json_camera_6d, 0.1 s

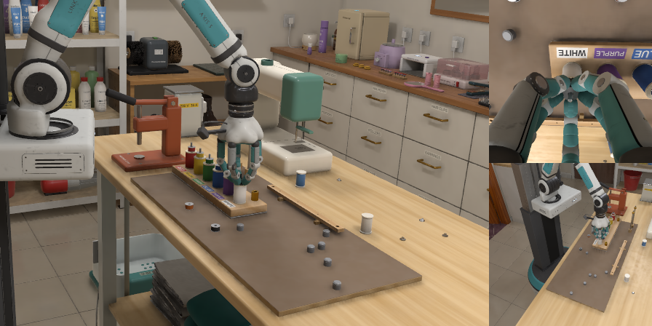R -10 33 1564, -1 96 28, 42 -25 87, 16, tips 0 -15 148, 14 -4 146, 10 13 148, -10 14 147, -15 -5 148. Camera 1410, 5 -95 -31
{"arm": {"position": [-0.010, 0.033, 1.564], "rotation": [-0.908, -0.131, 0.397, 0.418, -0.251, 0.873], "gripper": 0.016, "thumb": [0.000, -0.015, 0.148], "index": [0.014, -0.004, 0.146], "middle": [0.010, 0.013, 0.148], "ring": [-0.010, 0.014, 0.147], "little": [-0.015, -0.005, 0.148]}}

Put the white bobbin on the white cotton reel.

{"arm": {"position": [-0.011, 0.034, 1.565], "rotation": [-0.910, -0.131, 0.394, 0.415, -0.251, 0.875], "gripper": 0.018, "thumb": [0.000, -0.015, 0.147], "index": [0.016, -0.005, 0.146], "middle": [0.010, 0.013, 0.147], "ring": [-0.011, 0.014, 0.147], "little": [-0.017, -0.005, 0.148]}}
